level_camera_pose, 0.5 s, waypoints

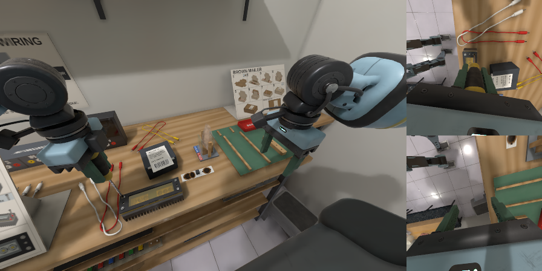R 195 282 244, 0 100 -1, -36 1 93, 75. L -248 279 201, 1 100 0, -15 0 99, 29. Base. Head -21 39. Camera 473, 0 63 78, 100 0 0
R549570311500600499464501593075 L438570300501600500485500599029 B500500500 E500500

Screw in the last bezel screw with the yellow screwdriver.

L438570301501600500582499558000
